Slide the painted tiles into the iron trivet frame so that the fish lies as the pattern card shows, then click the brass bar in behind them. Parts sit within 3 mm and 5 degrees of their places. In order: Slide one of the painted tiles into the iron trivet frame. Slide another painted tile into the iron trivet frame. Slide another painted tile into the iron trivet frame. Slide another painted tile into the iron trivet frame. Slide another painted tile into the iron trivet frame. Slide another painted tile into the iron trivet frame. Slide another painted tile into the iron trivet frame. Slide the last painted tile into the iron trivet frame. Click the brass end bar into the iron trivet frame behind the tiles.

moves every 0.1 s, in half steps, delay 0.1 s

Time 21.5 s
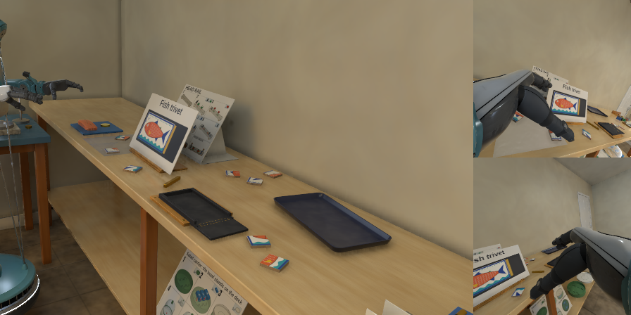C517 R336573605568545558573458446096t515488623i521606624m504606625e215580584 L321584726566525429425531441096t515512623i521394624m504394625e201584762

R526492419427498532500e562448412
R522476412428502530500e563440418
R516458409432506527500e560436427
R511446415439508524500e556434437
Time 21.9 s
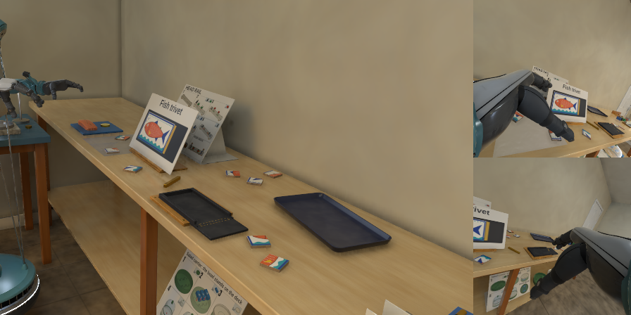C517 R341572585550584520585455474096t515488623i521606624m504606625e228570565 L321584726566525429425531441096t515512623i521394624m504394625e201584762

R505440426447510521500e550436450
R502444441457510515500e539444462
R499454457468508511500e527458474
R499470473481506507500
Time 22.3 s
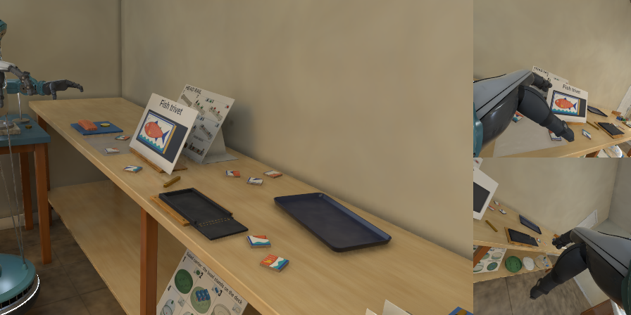C517 R342560569539591486590459484096t515488623i521606624m504606625e238556554 L321584726566525429425531441096t515512623i521394624m504394625e201584762

hold
R498498498
R500500500
hold
hold
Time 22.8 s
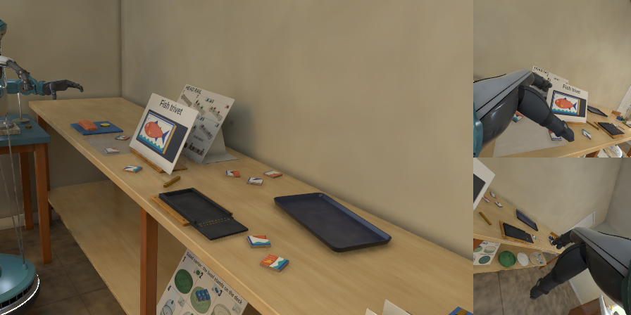C517 R342558566537591480590460484096t515488623i521606624m504606625e241553552 L321584726566525429425531441096t515512623i521394624m504394625e201584762

L503502507504500501500
L508510526511498506500
L518520556526494513500
L527526590542490518500e521488554
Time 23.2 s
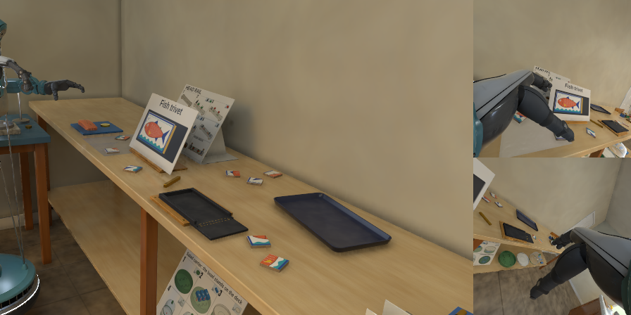C517 R342558566537591480590460484096t515488623i521606624m504606625e241553552 L322586730566531431425532443096t515512623i521394624m504394625e202583764

L531522621553488524500e529480568
L533506646562486527500e536470584
L532482662568486528500e545460591
L525456667570486531500e549450592
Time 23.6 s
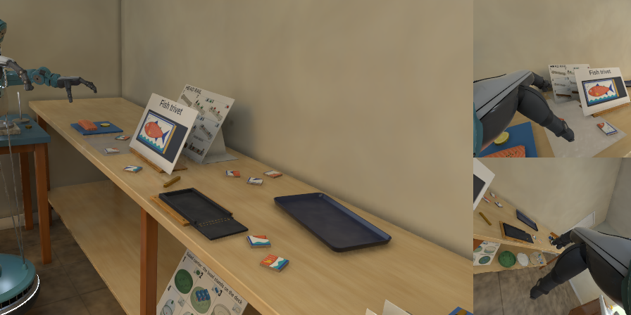C517 R342558567537591480590460484096t515488623i521606624m504606625e241553552 L328590754563561452423539449096t515512623i521394624m504394625e208579779

L516430659570488531500e549440588
L505410641566490528500e549434578
L498398615558490527500e547432567
L491400588549492523500e541436554
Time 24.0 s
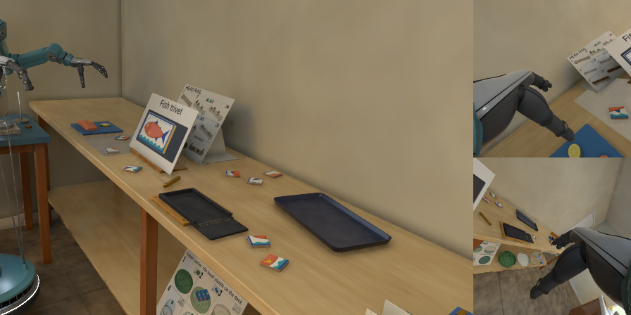C517 R342558567537591480590460484096t515488623i521606624m504606625e241553552 L331578789549587494418544464096t515512623i521394624m504394625e218566798

L487412563539494519500e533444540
L486434542528496513500e524458527
L492460523517498509500e513474517
L497484508
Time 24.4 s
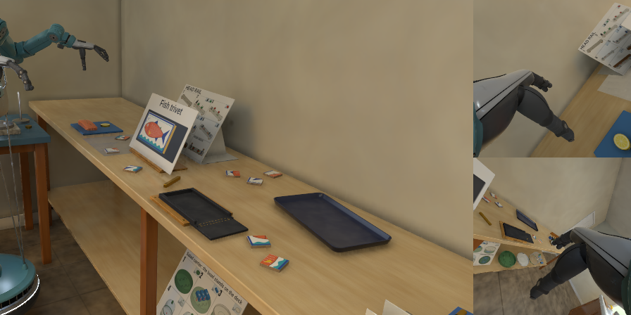C517 R342558567537591480590460484096t515488623i521606624m504606625e241553552 L327559805535591523413541473096t515512623i521394624m504394625e225554807

hold
L500500500
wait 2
Li499500500m500507500
Li497500500m500533494
Li495500500m501555473
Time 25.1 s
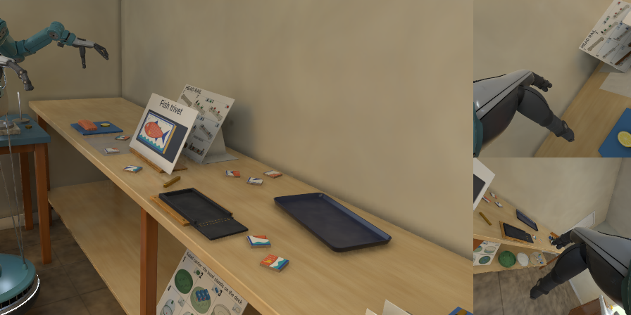C517 R342558567537591480590460484096t515488623i521606624m504606625e241553552 L327557806534591524412540474096t515512623i521394624m504395625e226553808

Li495500500m502551457
Lm501528461
hold
Lm501503491
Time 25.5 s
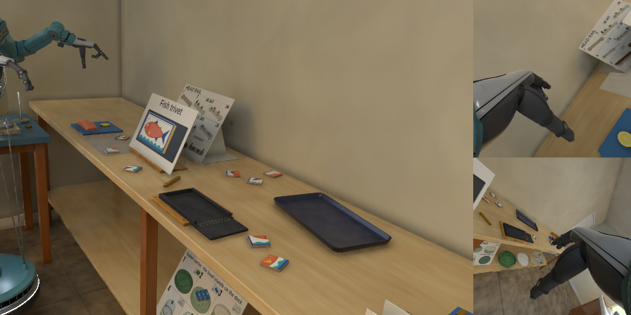C517 R342558567537591480590460484096t515488623i521606624m504606625e241553552 L327558806534591524412540474072t515512623i516395624m505455586e226553808

Lm501501494
hold
hold
hold
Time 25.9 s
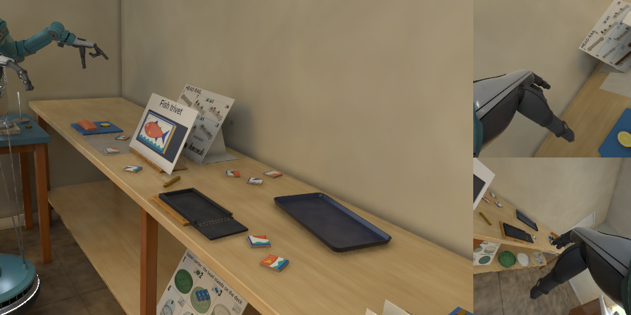C517 R342558567537591480590460484096t515488623i521606624m504606625e241553552 L327558806534591524412540474072t515512623i515395624m506457575e226553808

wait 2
B501498500
B504494502
B507488504
B511482505
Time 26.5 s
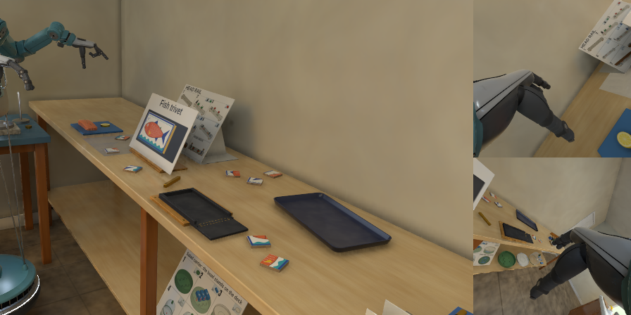C517 R343557566537591480590460485096t515488623i521606624m504606625e242553551 L327558805534591524412540473072t515512623i515395624m507457574e226553807

B514477507
B518472509
B521466510
B524461511
